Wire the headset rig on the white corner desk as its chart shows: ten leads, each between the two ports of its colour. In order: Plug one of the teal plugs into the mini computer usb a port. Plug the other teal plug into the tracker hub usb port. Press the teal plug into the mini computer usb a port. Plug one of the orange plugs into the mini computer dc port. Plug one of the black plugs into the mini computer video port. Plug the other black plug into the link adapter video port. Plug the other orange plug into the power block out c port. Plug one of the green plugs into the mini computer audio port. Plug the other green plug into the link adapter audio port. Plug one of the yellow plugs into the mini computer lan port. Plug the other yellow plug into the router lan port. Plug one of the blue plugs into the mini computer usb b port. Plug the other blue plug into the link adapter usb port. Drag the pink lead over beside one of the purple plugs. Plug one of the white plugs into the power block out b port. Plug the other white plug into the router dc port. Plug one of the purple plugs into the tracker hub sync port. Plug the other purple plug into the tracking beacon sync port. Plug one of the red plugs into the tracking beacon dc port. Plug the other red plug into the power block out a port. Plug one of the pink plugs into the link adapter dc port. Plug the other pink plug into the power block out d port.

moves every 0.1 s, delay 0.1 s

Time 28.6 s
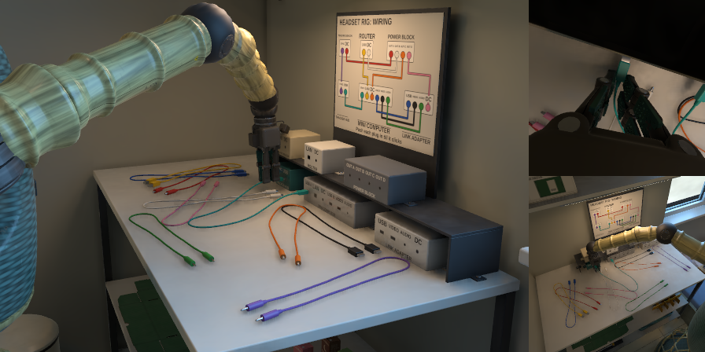C515 R502604641506600502541500409015e472503531

R500498499
R499498498
R500498499
R502498501
R502499502
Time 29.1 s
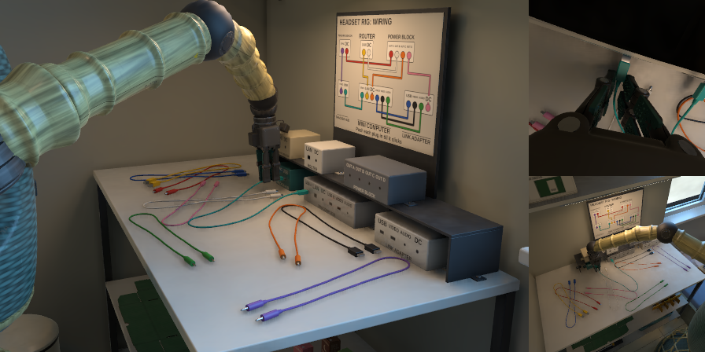C515 R502603641506600502540499408015e472502531

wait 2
R502500501
R501500501
R499501500
R498502499
R500502500
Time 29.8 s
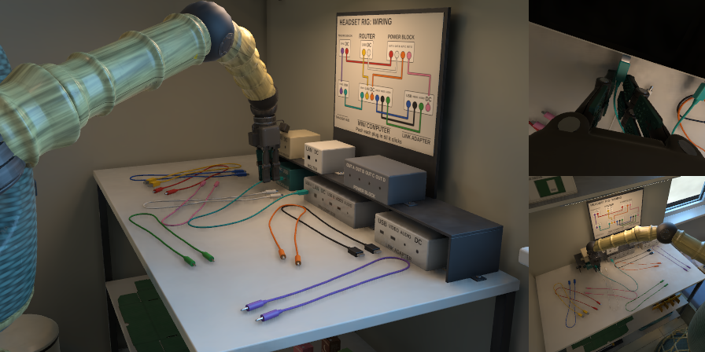C515 R502603641507600502540499409015e471502531

R503501501
hold
hold
R501501501
R502501500
hold
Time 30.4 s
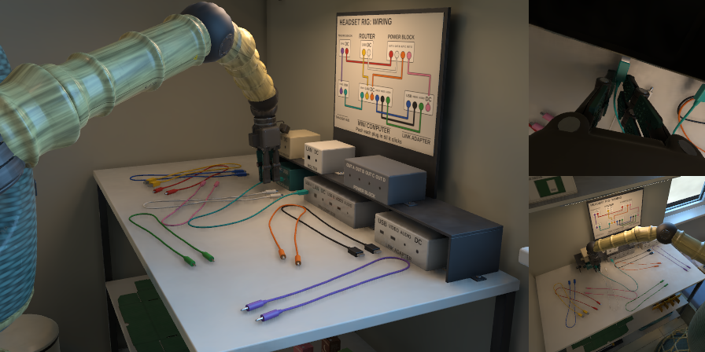C515 R503604641507600502540499409015e471502531

R499501499
R496500498
R497498499
R499495500
R501496501
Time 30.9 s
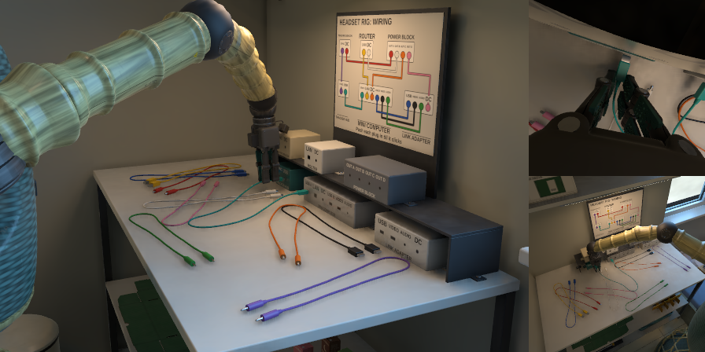C515 R502603641507600502540500409015e471501531

R503498502
hold
R502500501
hold
hold
R500500499
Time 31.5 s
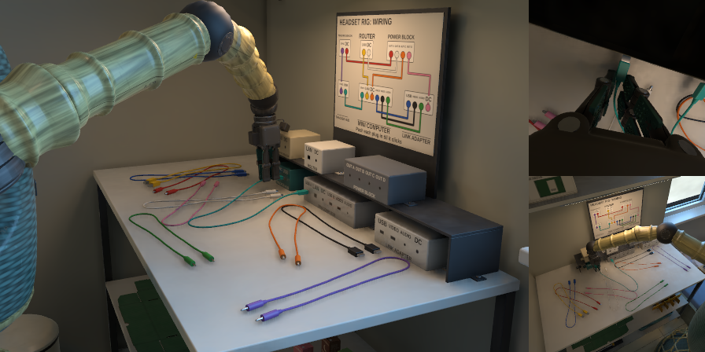C515 R502602641506600502540499408015e471502531

R498501498
R498504498
R499505499
R501505502
R503502503
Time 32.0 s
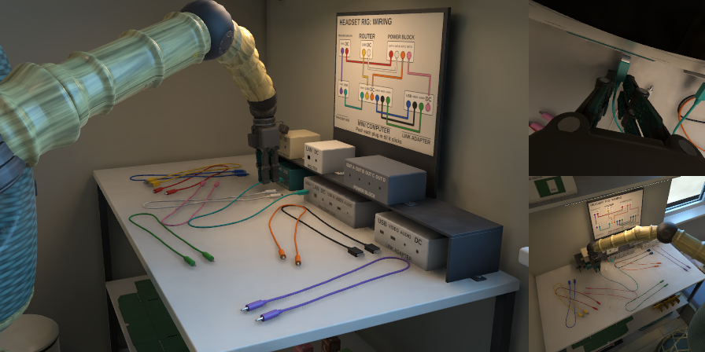C515 R502604641507600502541499409015e471502531

hold
hold
R500499499
R498499498
R498497499e503497497
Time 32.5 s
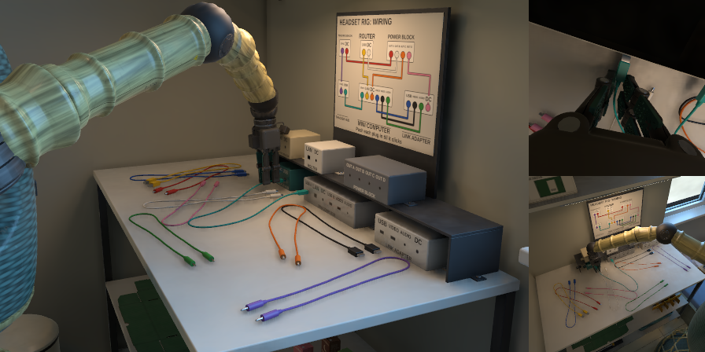C515 R502605641507600502541499409015e471502531

R499495501
R501497503
R502499503
R502500502
hold
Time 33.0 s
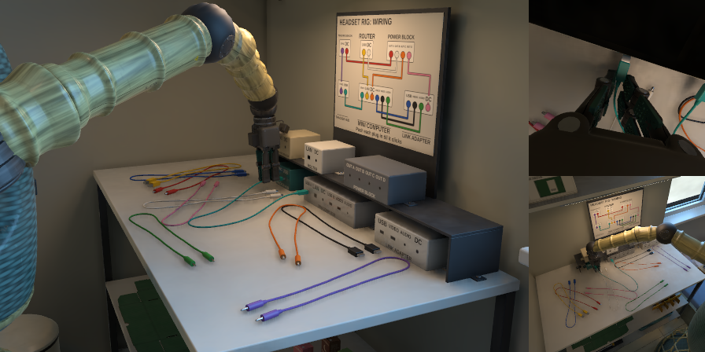C515 R502603642506600502540499409015e472503532

hold
R501500498
R499500496
R501500497
R504499499
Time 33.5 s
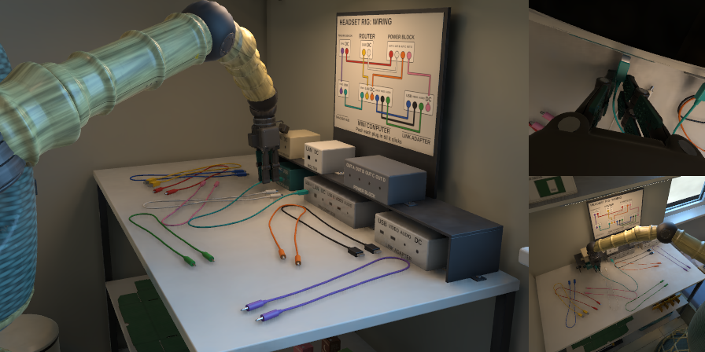C515 R502603641507600503541500409015e472502531

hold
R501500501
R502500500
hold
hold
R503500501
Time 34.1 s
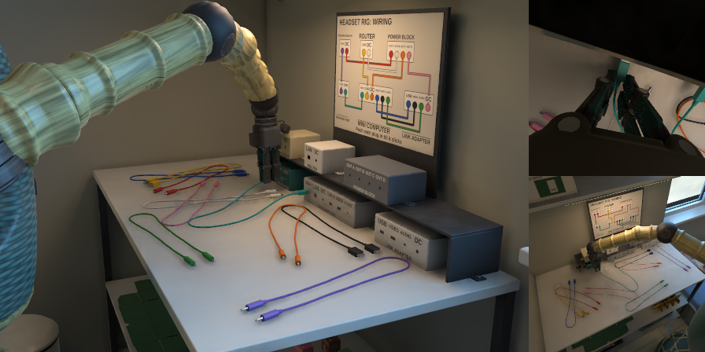C515 R503603641506600503541500409015e472502531

R506500502
R507500502
R508500502
R507500502
hold
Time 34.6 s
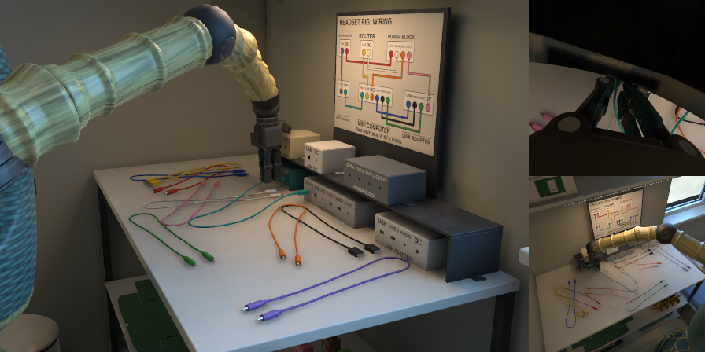C515 R504603642506600502541499409015e472504531

hold
hold
R501500499
R499500499
hold
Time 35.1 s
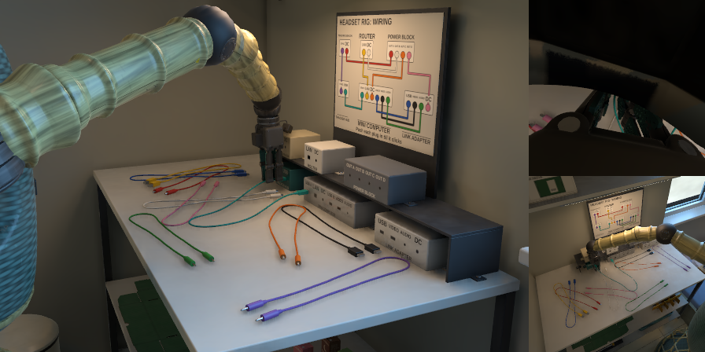C515 R505604642507600503541500409015e472503531

R498500499
hold
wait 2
R498499499500500500510
hold
hold
